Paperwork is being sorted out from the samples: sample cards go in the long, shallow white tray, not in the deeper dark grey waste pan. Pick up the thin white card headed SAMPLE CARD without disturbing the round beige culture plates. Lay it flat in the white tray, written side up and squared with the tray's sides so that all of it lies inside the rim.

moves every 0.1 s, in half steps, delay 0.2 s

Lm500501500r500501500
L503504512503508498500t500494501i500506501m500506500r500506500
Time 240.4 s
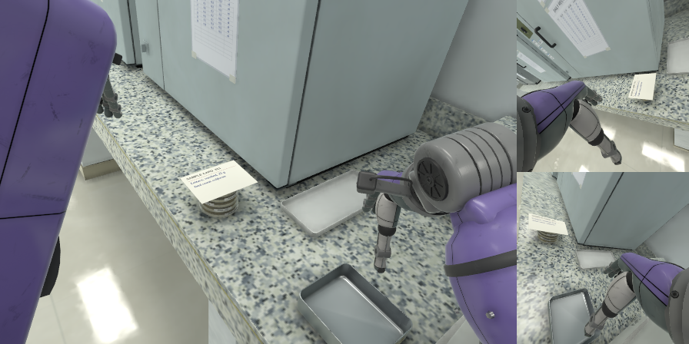C537 R547591342501600500515500599096t515488623i521606624m504606625r487607622e565581258 L437573374500600500485500401096t515512623i521394624m504394625r487393622e365556343

L508512530507522496500t500489501i500511501m500512500r500512500
L512520544512532493500t500488501i500512501m500512500r500512500
L515524549514534492500t500487500i500512500m500512500r500512500
L515528545516532488500t500488500i500511500m500512500r500512500
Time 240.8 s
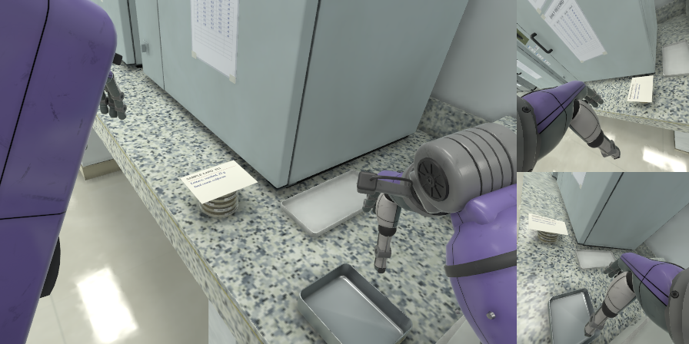C537 R547591342501600500515500599096t515488623i521606624m504606625r487607622e565581258 L439574378502600503475504403085t515504624i521404626m504403625r488402622e364558343

L516534542515532486500t500488500i500511500m500512500r500512500
L514542538516530484500t500488500i500511500m500512500r500512500
L515548537517530481500t500489500i500511500m500512500r500512500
L515550533517528478500t500490500i500512500m500512500r500512500e462560495
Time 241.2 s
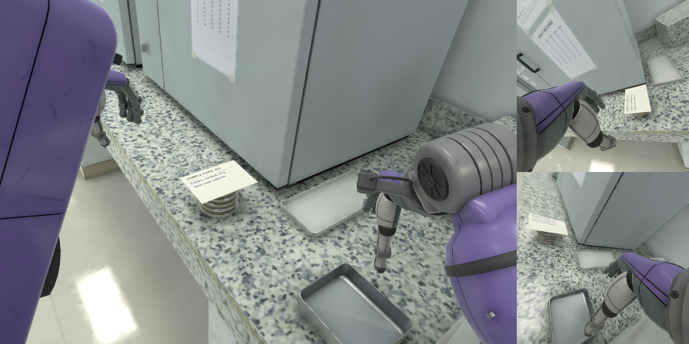C537 R547591342501600500515500599096t515488623i521606624m504606625r487607622e565581258 L442581387512599512454516413056t515489624i521418626m504418625r488418622e359568345

L514552527517524478500t500491500i500513500m500512500r500512500
L513556522519522477500t500491500i500506500m500505500r500505500
L515560521522522475500t500497500i500505500m500504500r500504500
L513560518521518473500t500496500m500502500
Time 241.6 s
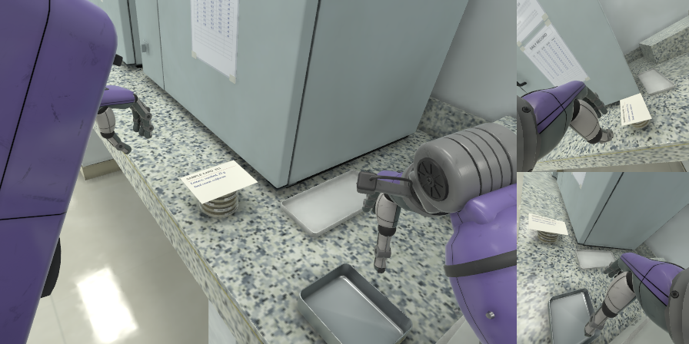C537 R547591342501600500515500599096t515488623i521606624m504606625r487607622e565581258 L446591394529594520442534425029t515476625i521433626m504433625r488433622e352580345

L512560516523516472500t500498499i500503499
L512558512524514474500t500493498i500505498m500503499
L512560509526512473500t500499500i500501500m500501500
L513558506526508473500t500500501i500498501
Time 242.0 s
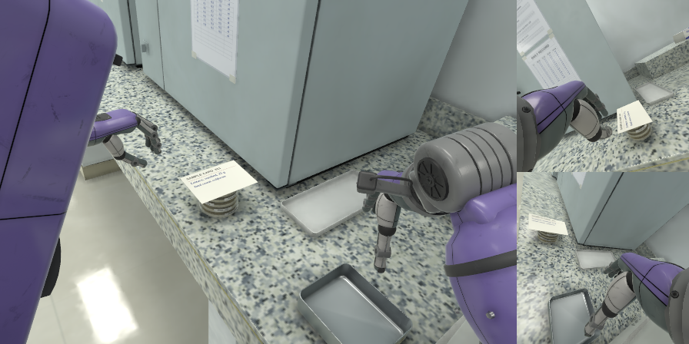C537 R547591342501600500515500599096t515488623i521606624m504606625r487607622e565581258 L450604398550581531442558442019t515471624i521438625m504436625r488435622e345598341

L514558503526508473500i500497501m500499500
L515556502527506475500
L515556502529504474500
L516554504531502474500
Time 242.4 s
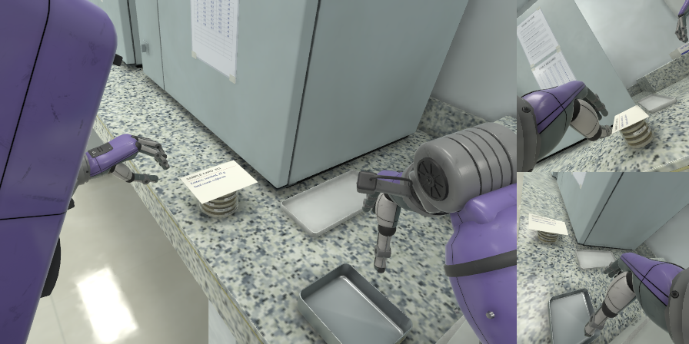C537 R547591342501600500515500599096t515488623i521606624m504606625r487607622e565581258 L453614399565564541451577458020t515471625i521436626m504436625r488435622e344615336

L518550508530500475500
L522536513522498482500
L525520515
L517502513
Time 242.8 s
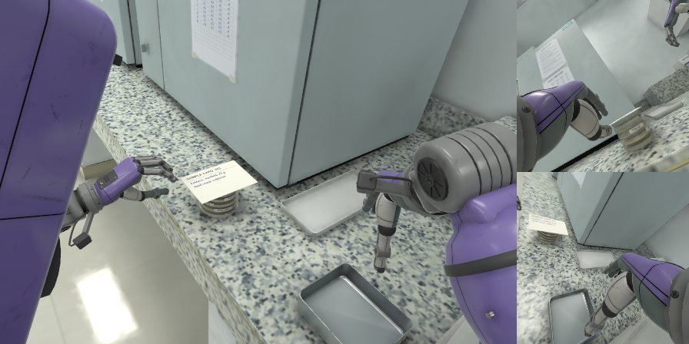C537 R547591342501600500515500599096t515488623i521606624m504606625r487607622e565581258 L456623400574545550463589474020t515471625i521436626m504436625r488435622e350634330

L509500507
hold
hold
L504500502
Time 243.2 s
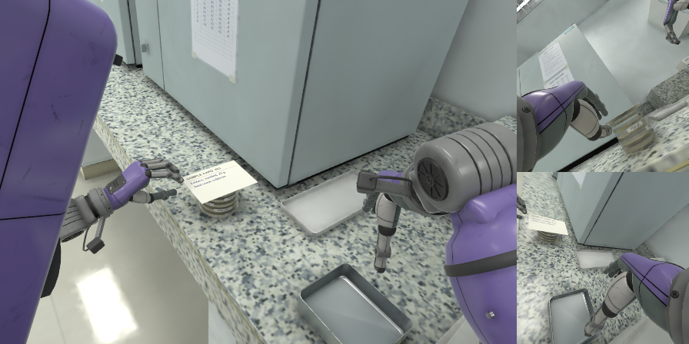C537 R547591342501600500515500599096t515488623i521606624m504606625r487607622e565581258 L459624403574542552465591476020t515471625i521436626m504436625r488435622e356639330

L517500513
L532502523
L537500527
L529498522
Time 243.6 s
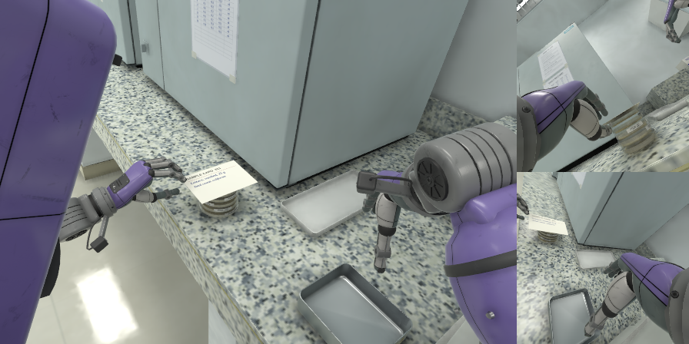C537 R547591342501600500515500599096t515488623i521606624m504606625r487607622e565581258 L462624404574542552465591476020t515471625i521436626m504436625r488435622e358639330

L516496511
L505500504
hold
L500500500
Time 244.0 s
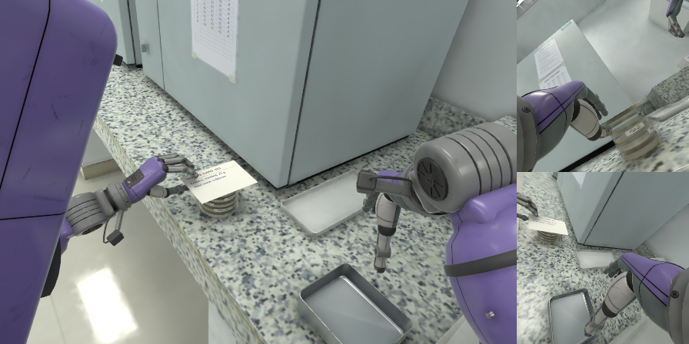C537 R547591342501600500515500599096t515488623i521606624m504606625r487607622e565581258 L467624408574542552465591476020t515471625i521436626m504436625r488435622e364639335

Lt500496500i500502500m500503500
Li501505499m500505498
Lt500496501i501505499m500505498
Lt500495500i500505499m500505498
Lt500494499i500505498m500505498
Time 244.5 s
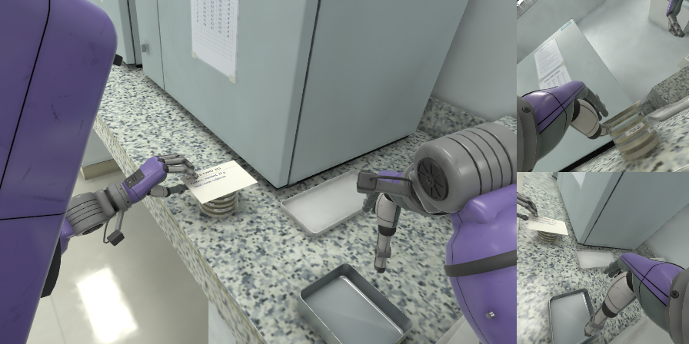C537 R547591342501600500515500599096t515488623i521606624m504606625r487607622e565581258 L467624408574542552465591476013t515467625i522439625m504439624r488435622e364639335

Li499505498m500505498
Li500505498m500504498
Lt500499500i499505498m500504498
Li500505498m500504499
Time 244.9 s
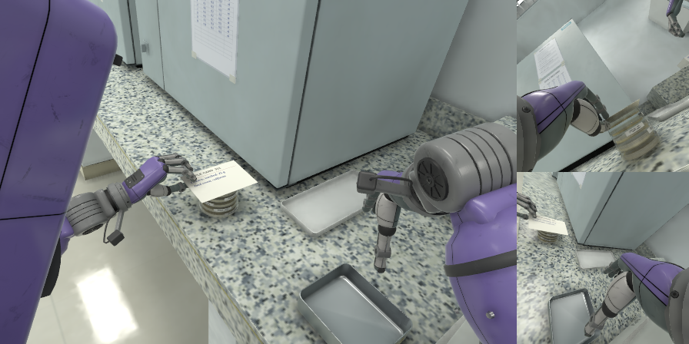C537 R547591342501600500515500599096t515488623i521606624m504606625r487607622e565581258 L467624408574542552465591476001t515461624i521446623m504446621r488435622e364639335

Lt500498500i499505498m500504499
Lt500496500i500505498m501504499
Lt500494499i500505498m501504498
Lt500492498m501505497
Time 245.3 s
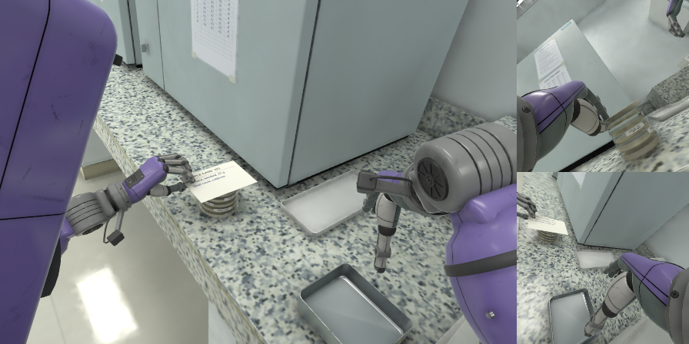C537 R547591342501600500515500599096t515488623i521606624m504606625r487607622e565581258 L467624408574542552465591476000t515463625i521449621m504449620r488435622e364639335

L500498500i499505498
L500482500t499493498
L502462499
L509442492
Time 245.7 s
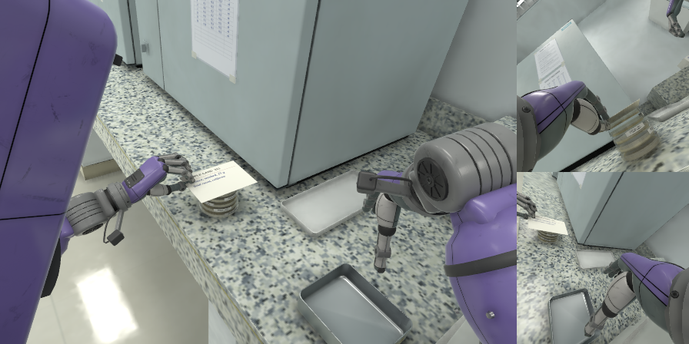C537 R547591342501600500515500599096t515488623i521606624m504606625r487607622e565581258 L467624408574542552466591476000t515462625i521450621m505450620r488435622e364639335

L520434483501502502500t499498499i500505498
L542438468498510504500
L565450457497516507500t499498499m500504498
L585466454495518508500t499496498i500505497
